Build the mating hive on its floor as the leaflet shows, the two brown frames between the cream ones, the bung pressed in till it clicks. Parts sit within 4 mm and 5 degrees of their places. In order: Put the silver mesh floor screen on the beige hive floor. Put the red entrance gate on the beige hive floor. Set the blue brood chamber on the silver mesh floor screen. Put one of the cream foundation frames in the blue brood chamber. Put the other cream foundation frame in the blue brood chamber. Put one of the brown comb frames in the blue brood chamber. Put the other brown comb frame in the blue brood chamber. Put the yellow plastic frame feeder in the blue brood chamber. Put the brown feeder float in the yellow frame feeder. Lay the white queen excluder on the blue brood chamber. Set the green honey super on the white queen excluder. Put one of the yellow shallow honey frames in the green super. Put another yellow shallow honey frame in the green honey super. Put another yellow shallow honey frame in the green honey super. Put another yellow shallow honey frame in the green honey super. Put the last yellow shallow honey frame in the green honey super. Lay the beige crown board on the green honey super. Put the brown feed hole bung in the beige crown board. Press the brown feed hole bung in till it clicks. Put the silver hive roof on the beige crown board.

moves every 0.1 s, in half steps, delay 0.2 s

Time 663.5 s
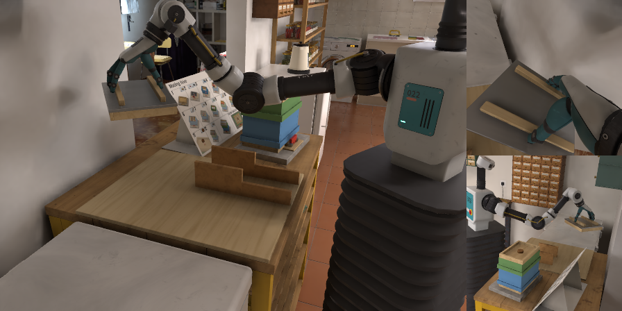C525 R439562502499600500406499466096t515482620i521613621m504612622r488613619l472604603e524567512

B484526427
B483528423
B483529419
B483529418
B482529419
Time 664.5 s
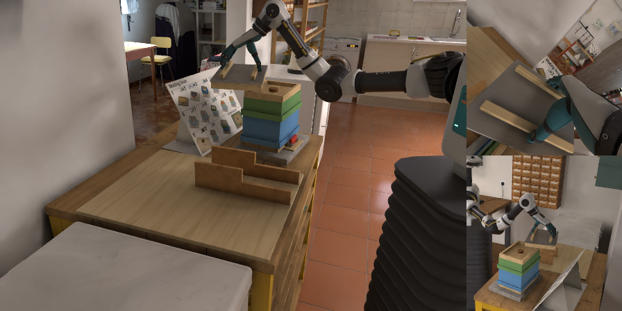C525 R519562575499600500402499520096t516482620i521613621m504612623r488612619l472604603e597567539

Rt497518504i499484505 B489517452
B491514461
B494510472
B496506483
hold
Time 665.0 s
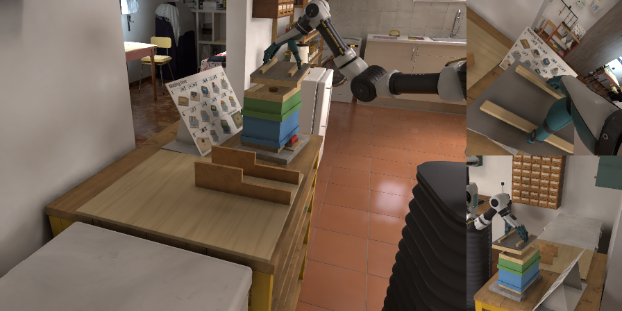C525 R553562588499600501407498538096t516482620i521613621m504612623r488612619l472604603e620567539

hold
Rt496517504m502488503
hold
hold
hold
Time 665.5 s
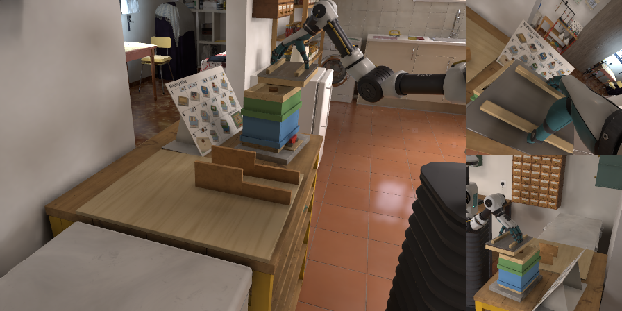C525 R556563589499600500408499539096t515481620i521612621m504612623r488612619l472604603e622567539

hold
hold
R490506508495504503500
R476518517491506504500
R471524522489508506500
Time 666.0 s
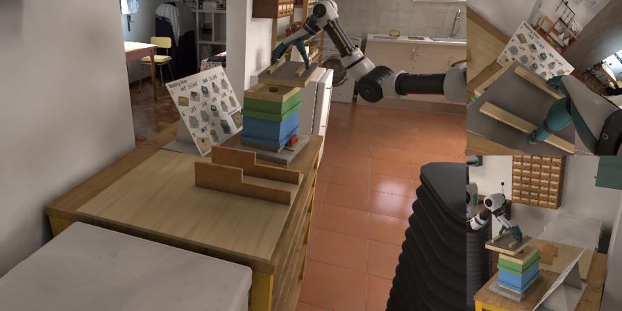C525 R556562589499600500408499539096t515481620i521612621m505611624r488612619l472604603e621567539

R473520521490508506500
R485510511
hold
hold
Rt499518504i499486504m500489501
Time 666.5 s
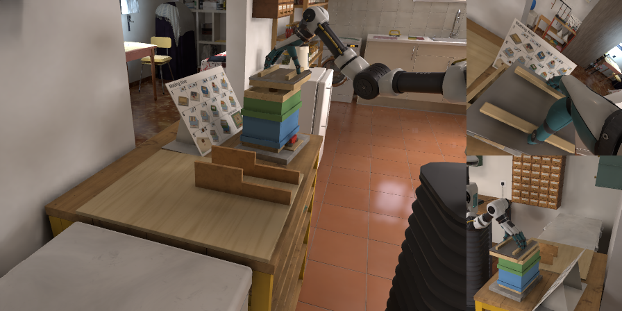C525 R549569594495600493410499545096t514481620i521612621m505611624r488612619l472604603e617565537

R503494497
hold
hold
hold
hold
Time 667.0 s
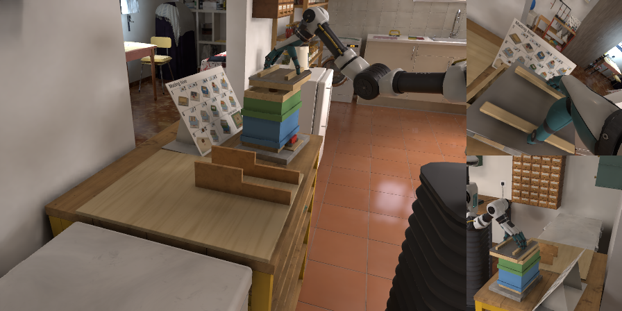C525 R549568594495600493410498545096t515481620i521612621m504611623r488612619l472604603e617565537

R487492466505500505500
R470492438510500510500
R468494432510500510500
R476496450509500508500
R489502473
R498506489
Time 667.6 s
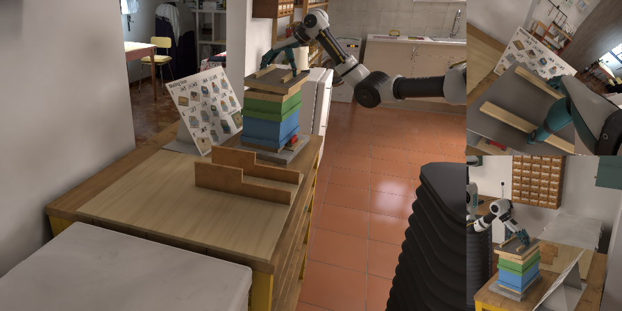C525 R544568584489599499411490544096t515481620i521612621m504611623r488612619l472604603e618574535

R502506498
R502504498
R502500502
R501496506
R499494506
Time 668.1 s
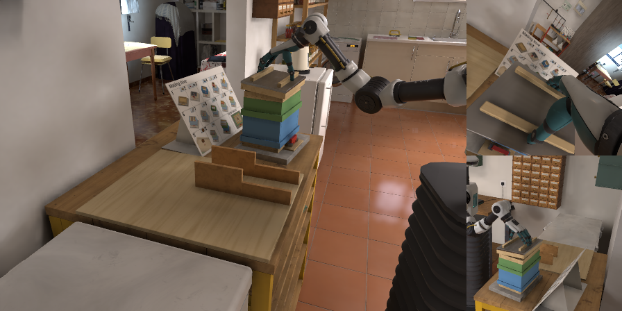C525 R542571583488599500411489544096t515481620i521612621m504611623r488612619l472604603e619575535

R499494504
R502498502498500502500
R503500503493500503500t497517504m501489502
R503500503493500503500
R504500501496500501500
